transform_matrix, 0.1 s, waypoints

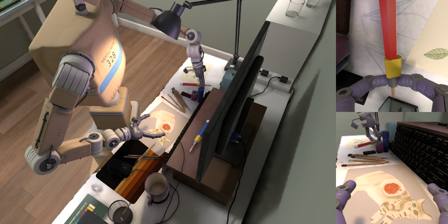R 261 -170 75, 76 55 -34, 59 -81 0, 120, tips 0 -69 146, 0 68 147. L 522 142 21, 28 -16 -95, 8 99 -14, 9, tips 0 14 130, 0 -11 131. Base. Camera 373 -811 1020, -4 61 -79, 100 3 -3
right matrix: 0.272 0.587 0.762 0.261 0.200 -0.809 0.553 -0.170 0.941 0.002 -0.337 0.075; gripper: 0.120; thumb: 0.000 -0.069 0.146; index: 0.000 0.068 0.147
left matrix: -0.957 0.081 0.278 0.522 0.038 0.987 -0.157 0.142 -0.287 -0.140 -0.948 0.021; gripper: 0.009; thumb: 0.000 0.014 0.130; index: 0.000 -0.011 0.131
base: 0.000 0.000 0.000

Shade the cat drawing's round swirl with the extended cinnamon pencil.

right matrix: 0.275 0.590 0.760 0.261 0.201 -0.808 0.554 -0.170 0.940 0.001 -0.340 0.075; gripper: 0.118; thumb: 0.000 -0.068 0.146
left matrix: -0.967 0.071 0.243 0.522 0.035 0.988 -0.149 0.142 -0.251 -0.136 -0.959 0.008; gripper: 0.000; thumb: 0.000 -0.008 0.114; index: 0.000 0.022 0.098
